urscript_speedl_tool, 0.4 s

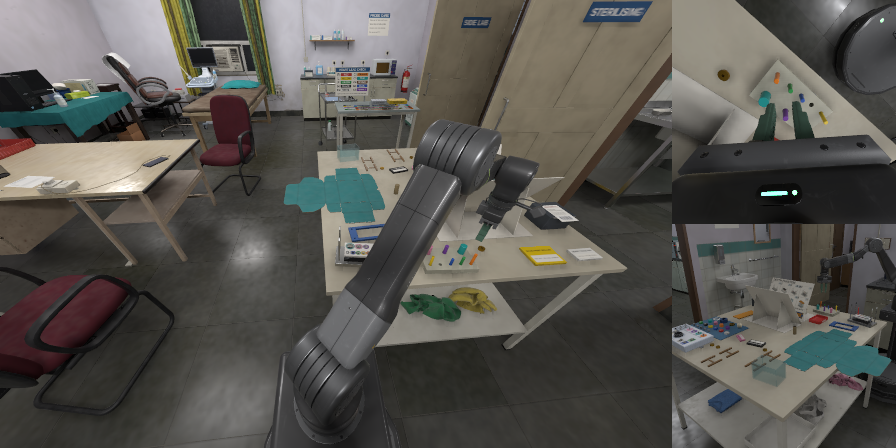R 480 505 542, -1 100 0, -67 0 -75, 22. Base. Head -4 40. Camera 674, 0 64 76, 100 0 0

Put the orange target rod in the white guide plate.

speedl(in_tool([0.030, -0.023, 0.121, 0.00, 0.01, 0.08]), a=5)
rq_move(205)
set_base([0.000, 0.000, 0.000])
set_head([0.00, 0.00])
